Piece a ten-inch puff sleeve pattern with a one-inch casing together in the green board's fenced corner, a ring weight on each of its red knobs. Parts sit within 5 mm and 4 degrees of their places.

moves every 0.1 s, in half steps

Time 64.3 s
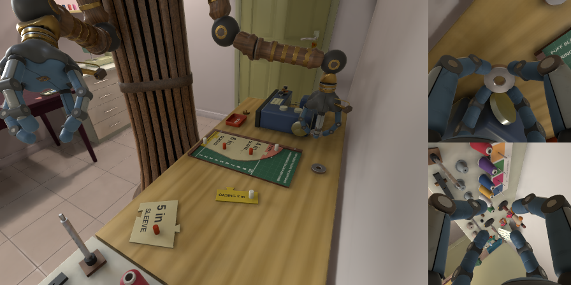C533 R422545334526567430500428431059t500460679i539500679m500539679r461500679e388523483 L601617447501600500460500408045t500531678i532500678m501466678r467499678e508523483

L411470482
L405488482
L404496481500498503500
L404500481
L402500480
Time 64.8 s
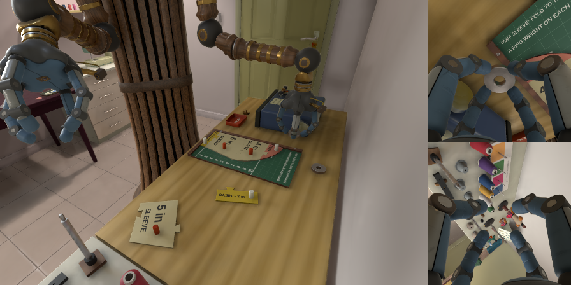C533 R422545334526567430500428431059t500460679i539500679m500539679r461500679e388523483 L575615441501600501461501408045t500531678i532501678m501466678r467499678e492526498

L402500480t500484493i479499490m498524489r522502490
L404498481
L402498482
L404500481
L404502481
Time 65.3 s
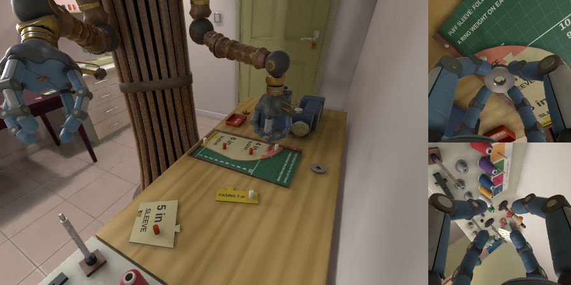C533 R422545334526567430500428431059t500460679i539500679m500539679r461500679e388523483 L548615435500600501461501408045t500531679i532500678m500467678r467500678e482525512

L407506481
L422514485
L442520491
L466522495
L487520499
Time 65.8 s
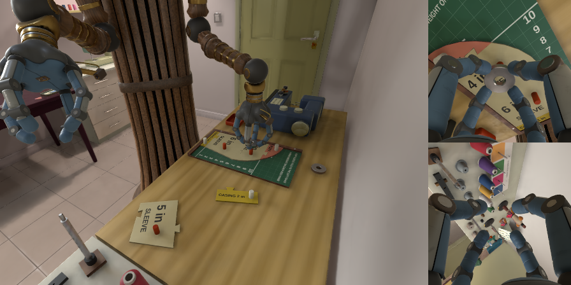C533 R422545334526567430500428431059t500460679i539500679m500539679r461500679e388523483 L532620432500600501461501408045t500531679i532500678m500467678r467500678e479524517

L499512501
hold
hold
hold
L497500503
L496504501
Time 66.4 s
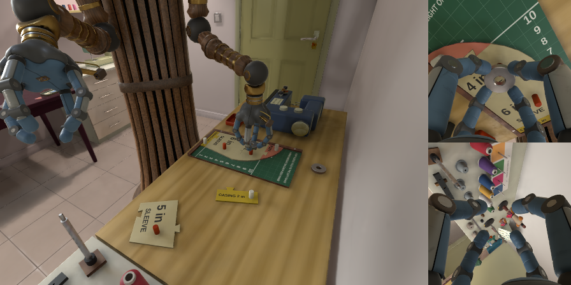C533 R422545334526567430500428431059t500460679i539500679m500539679r461500679e388523483 L532622432500600500461500408045t500531679i532500678m500467678r467500678e479524517

L497508500
L499510501
L499512501
L499514501
L499518501
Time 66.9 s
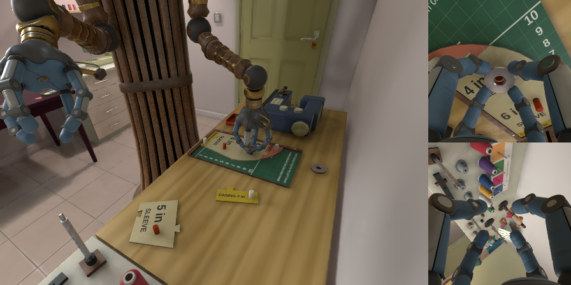C533 R422545334526567430500428431059t500460679i539500679m500539679r461500679e388523483 L532626432500600500461500408045t500531679i532500678m500467678r467500678e479524516

L499520501
L499518501
L499514501
L499510501
L499506501
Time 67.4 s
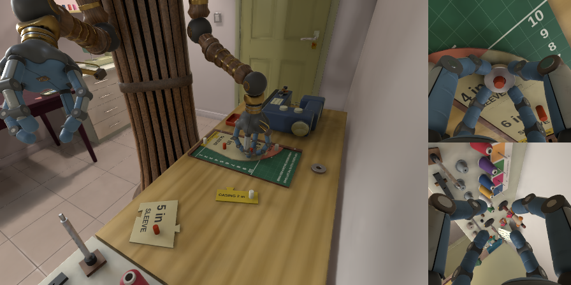C533 R422545334526567430500428431059t500460679i539500679m500539679r461500679e388523483 L532631432500600500461500408045t500531679i532500678m500467678r467500678e480524514

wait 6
L500498500
hold
hold
hold
Lt500492496i489500495m500512495r511501495
Lt500501500i499500500m500501500r501500500
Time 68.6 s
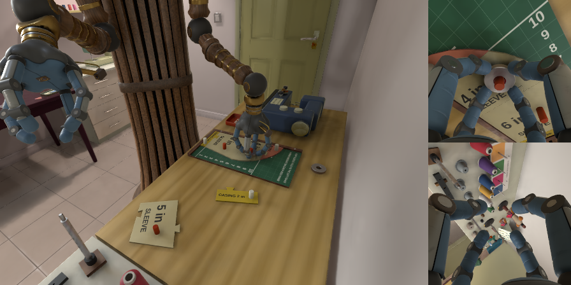C533 R422545334526567430500428431059t500460679i539500679m500539679r461500679e388523483 L532631432500600500461500408045t500531679i532500678m500467679r467500678e480524514

Li501500500m500499500r499500500
Lt500501500i501500500m500498500r499500500
Lt500501499i502500499m500498499r498500499
Lt500502500i502500500m500498500r498500500
Lt500508500i507500500m500494500r493500500
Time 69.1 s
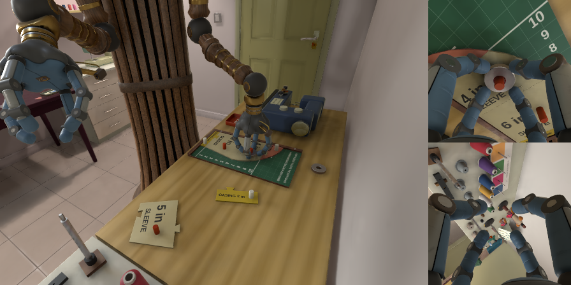C533 R422545334526567430500428431059t500460679i539500679m500539679r461500679e388523483 L532631432500600500461500408051t500534679i535500678m500464678r464500678e480524514

Lt500507500m500495500r495500500
Li505500501
Lr499500500
hold
hold
L499490501t500506500i506500500m500494500r494500500
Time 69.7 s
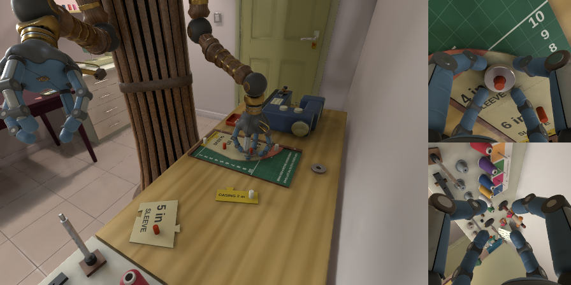C533 R422545334526567430500428431059t500460679i539500679m500539679r461500679e388523483 L532631432500600500461500408063t500541679i541500679m500459679r459500678e480524514

L499478504i507500500r493500500
L500458503499504499500t500505500
L501442501496508496500m500497500
L510438499486512489500
L521446496477514483500
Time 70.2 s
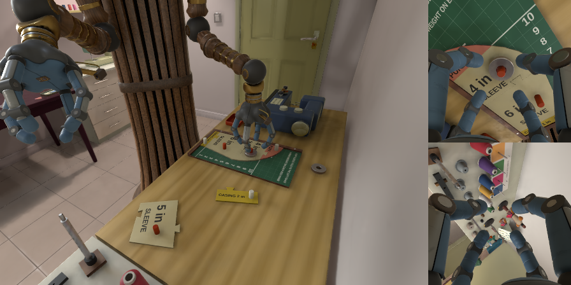C533 R422546333526567430500428431059t500460679i539500679m500539679r461500679e388523483 L534619431504600495455497411076t500547679i548500679m500452679r452500678e477523521

L532464493474514478500
L541482490474512475500
L545494485474512475500
L549500484476512473500
L562502480483514472500
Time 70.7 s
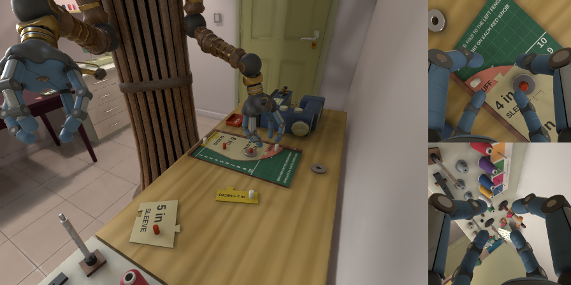C533 R422545334526567430500428431059t500460679i539500679m500539679r461500679e388523483 L546614427524593471443489419076t500547679i548500679m500452679r452500678e473520530

L576500474490516473500
L589500467500518480500
L594502464510520487500
L590504462517518497500
L579504468526516508500
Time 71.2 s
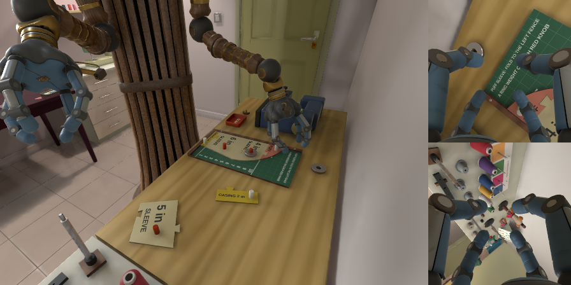C533 R422546334526567430500428431059t500460679i539500679m500539679r461500679e388523482 L571615418531590469428500430076t500547679i548500679m500452679r452500678e483524516

L566504473530514515500
L555506475528512520500
L549510478527510521500
L548514480526510522500
L545520480521510521500
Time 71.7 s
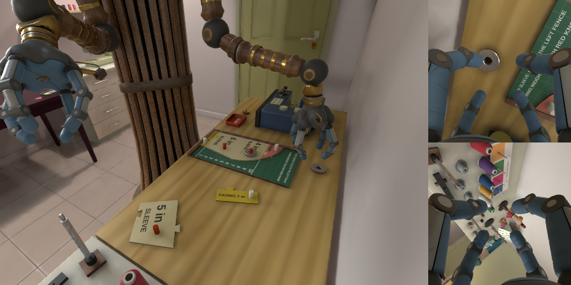C533 R422545334526567430500428431059t500460679i539500679m500539679r461500679e388523483 L586619411510599490420503441076t500547679i548500679m500452679r452500678e501524482

L542524483519510518500
L532524490514510511500
L521520493507508504500
L510512499
L500502500500502500500
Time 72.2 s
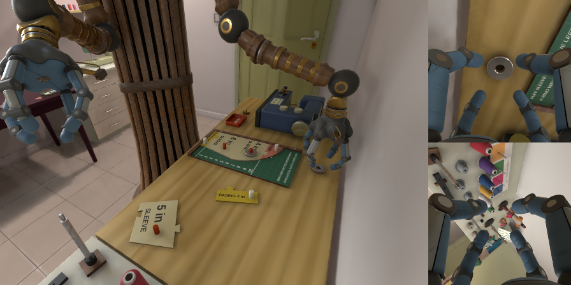C533 R423546333526567430500428431059t500460679i539500679m500539679r461500679e388523483 L594626408500600500415500447076t500547679i548500679m500452679r452500678e515517465

hold
hold
L497514500t500498500i497500500m500502500r501500500
L499532499t500496500i495500500m500504500r504500500
L500536500t500496500i495500500m500504500
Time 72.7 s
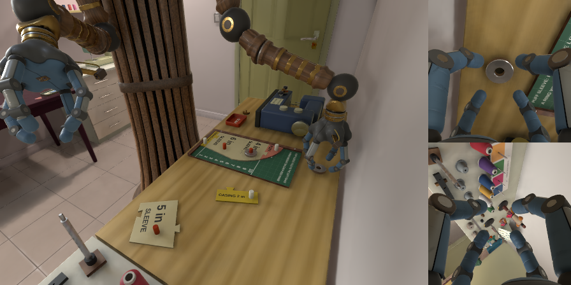C533 R422545334526567430500428431059t500460679i539500679m500539679r461500679e388523483 L594629408499600500415500448073t500546679i546500679m500454679r453500678e517516463

L497532500t500496500i495500500m500504500r504500500
L497522500t500496500i495500500m500504500r504500500
L497512503500500497500t500496500i495500500m500504500r504500500
Lt500496500i495500500m500504500r504500500
Lt500496500i495499500m500504500r504500500
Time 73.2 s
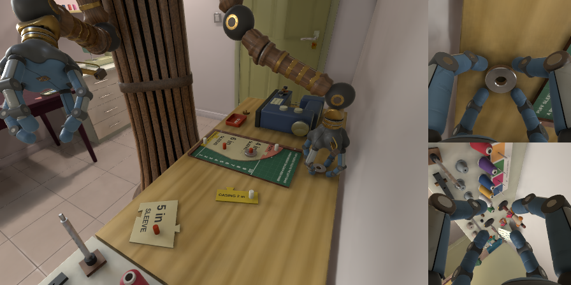C533 R422545334526567430500428431059t500460679i539500679m500539679r461500679e388523483 L594635408500600500415500448060t500539679i539501679m500459679r459500678e519515461

Lt500496500i495499500m500504500r504500500
L497502503t500496500i495500500m500504500r504500500
Lt500496500i495500500m500504500r504500500
Lt500496500i495500500m500504500r504500500
Lt500496500i495500500m500504500r499500500
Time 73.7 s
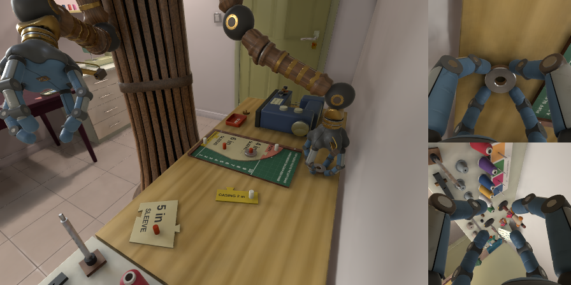C533 R422545334526567430500428431059t500460679i539500679m500539679r461500679e388523483 L594635408500600500415500448049t500534679i532500679m500465679r463500679e519515461

Lt500501500i495500500m499500500
Lt500495498i492500497m500508497r508500497
Lt500489495i484500492m500517492r518500493
Lt500484492i478500488m501524488r525500489
L497502506r523500490
L497502506m500522490
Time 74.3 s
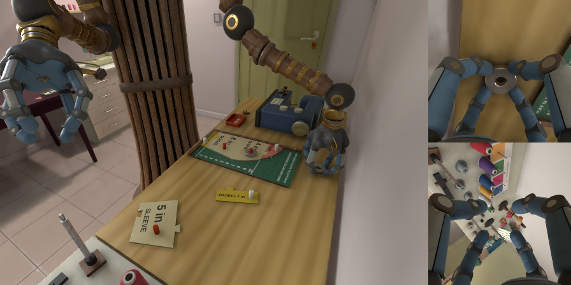C533 R422545334526567430500428431059t500460679i539500679m500539679r461500679e388523483 L594635408500600500415500448045t500531678i529501678m500467678r465500678e519515461

hold
Li479499489
L499502504500500500500
hold
L496500504
L496488504
L496474504
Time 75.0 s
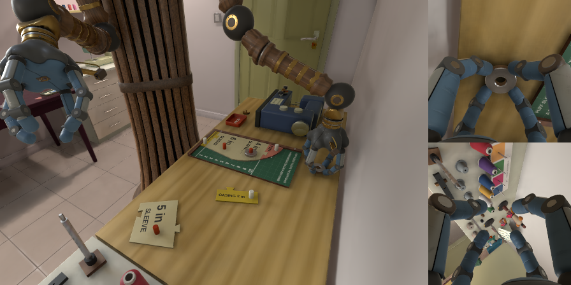C533 R423546334526567430500428431059t500460679i539500679m500539679r461500679e388523483 L594635408500600500415500448045t500531678i529501678m500467678r465500678e518515462

L494452503
L486436506
L465428513
L441430523
L421450532
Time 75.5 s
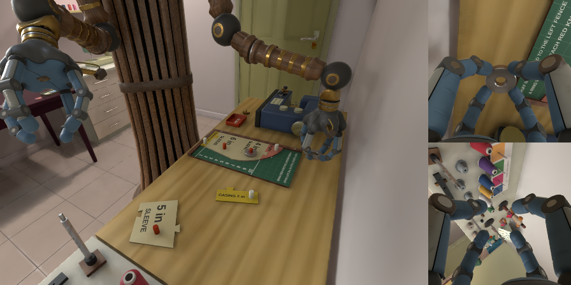C533 R422545334526567430500428431059t500460679i539500679m500539679r461500679e388523483 L587618411501600500415501448045t500531678i529501678m500467678r465500678e506521473

L408472536
L404488538
L403498539
L403500539
L403500539
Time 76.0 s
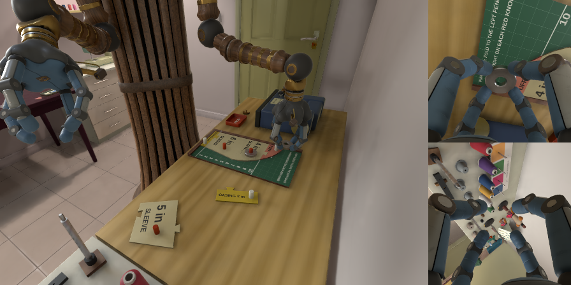C533 R422545334526567430500428431059t500460679i539500679m500539679r461500679e388523483 L561615421501600500415501448045t500531678i529501678m500467678r465500678e492526497

L401500540500500503500
L401500540i479498489r522502490
L401498538
L404498538
L404500538
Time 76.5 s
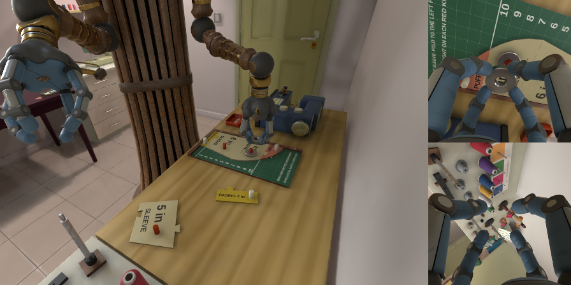C533 R422545334526567430500428431059t500460679i539500679m500539679r461500679e388523483 L534615431501600500415500448045t500531678i529500678m500467678r465500678e483523520

L403500539
L403502539
L407508538
L422514533
L442520525
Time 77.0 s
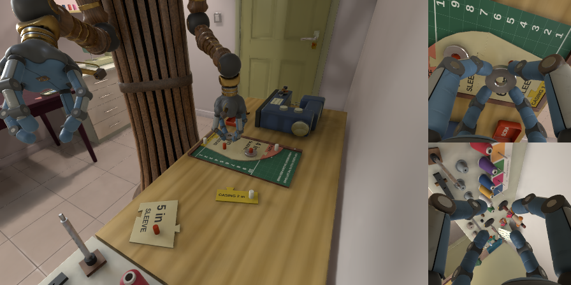C533 R422545334526567430500428431059t500460679i539500679m500539679r461500679e388523483 L509617441500600500415500448045t500531678i529500678m500467678r465500678e477518536

L468524513
L486522506
L496512501
hold
hold
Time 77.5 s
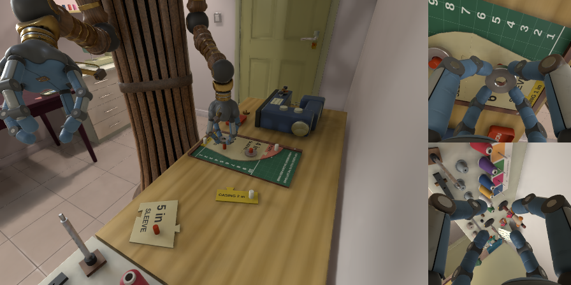C533 R422546333526567430500428431059t500460679i539500679m500539679r461500679e388523482 L505621443500600500415500448045t500531678i529500678m500467678r465500678e476518537

hold
L500500503
L501504501
L500510500
L499514501
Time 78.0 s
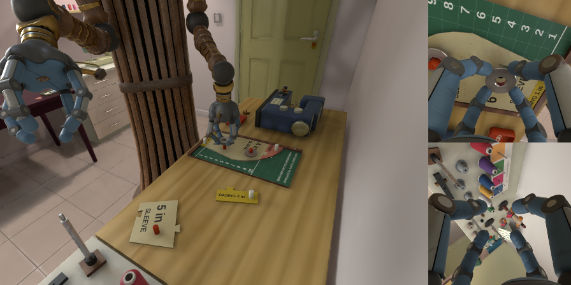C533 R422546334526567430500428431059t500460679i539500679m500539679r461500679e388523482 L505623443500600500415500448045t500531678i529500678m500467678r465500678e476518537

L499514501
L499516501
L499518501
L499520501
L499518501
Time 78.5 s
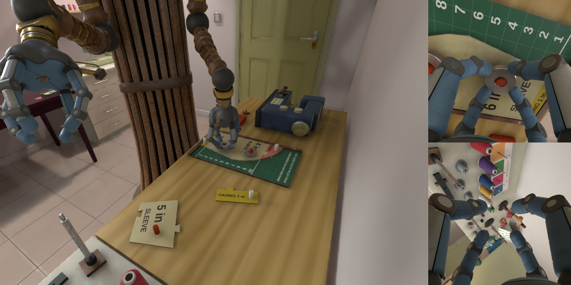C533 R422545334526567430500428431059t500460679i539500679m500539679r461500679e388523483 L505629443500600500415500448045t500531678i529500678m500467678r465500678e477519535

L499514501
L500510503
L500506503
hold
L499498501
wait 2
Lt500493497i489500495m500511495r512500495
Lt500499500i499500500m500501500r501500500
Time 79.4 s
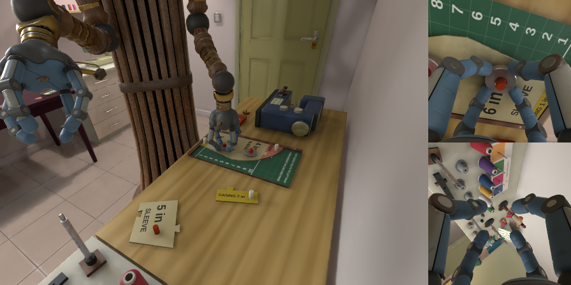C533 R422545334526567430500428431059t500460679i539500679m500539679r461500679e388523483 L505631443500600500415500448045t500532678i529500678m500467678r465500678e477519534

Lt500501500i501500500m500499500r499500500
Lt500501500i501500500m500499500r499500500
Lt500502499i502500499m500498499r498500499
L499500501t500502499i502500499m500498499r498500499
Lt500507500i510500500m500493500r493500500
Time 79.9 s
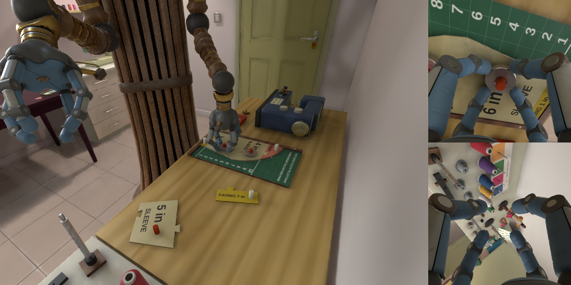C533 R422545334526567430500428431059t500460679i539500679m500539679r461500679e388523483 L505631443500600500415500448052t500535677i533500678m500464678r461500678e477519534

Lt500507501r494500501
Li508500501m500495501r497500501
Lt500503501
hold
Lr501500500
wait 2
L500490503t500505500i506500500m500494500r495500500
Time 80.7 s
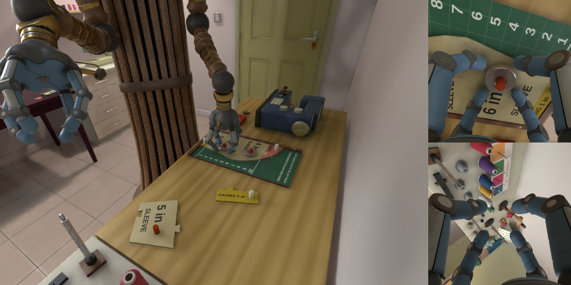C533 R422546334526567430500428431059t500460679i539500679m500539679r461500679e388523483 L505631443500600500415500448065t500542679i542500679m500458679r458500679e477519534

L501478504t500507500i508500500m500492500r493500500
L500464503496500499500
L497452506490500496500
L494446514480500495500t500501500e486470565
L492444526472500492500e482456589
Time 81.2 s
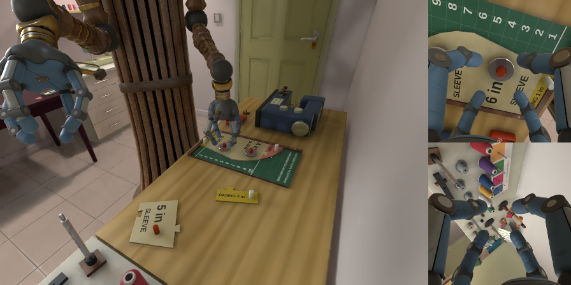C533 R422546333526567430500428431059t500460679i539500679m500539679r461500679e388523483 L505621444502600492415498448080t500549679i549500679m500450679r451500679e474515543

L486440543469500489500
L482438558470500490500
L481444562473500493500
L482452555476500493500
L488462541482500493500e482438564
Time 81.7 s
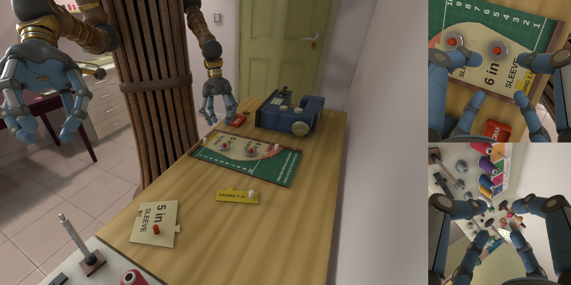C533 R422545334526567430500428431059t500460679i539500679m500539679r461500679e388523482 L501605457510594467414491449080t500550679i550500679m500450679r451500679e466496571

L492474528487500496500e490456544
L496488516493500499500e495476523
Le499492507
L499500501499500499500
hold
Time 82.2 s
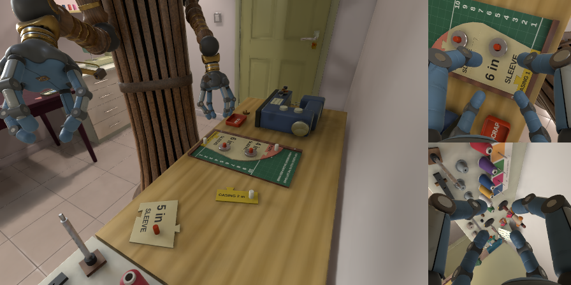C533 R422545334526567430500428431059t500460679i539500679m500539679r461500679e388523482 L500601461512591461414490450080t500550679i550500679m500450679r451500679e464489577

hold
hold
hold
hold
hold
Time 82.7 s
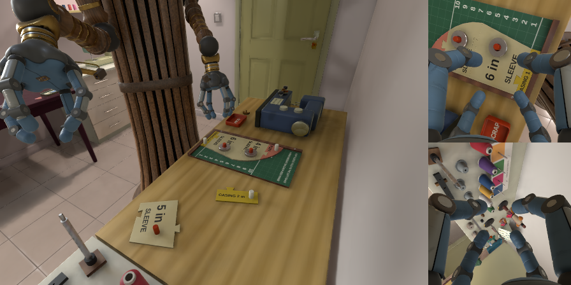C533 R422545334526567430500428431059t500460679i539500679m500539679r461500679e388523482 L500601461512591461414490450080t500550679i550500679m500450679r451500679e464489577

hold
hold
hold
hold
hold
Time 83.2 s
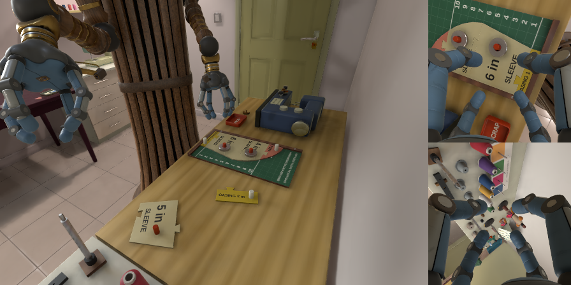C533 R422545334526567430500428431059t500460679i539500679m500539679r461500679e388523482 L500601461512591461414490450080t500550679i550500679m500450679r451500679e464489577

done
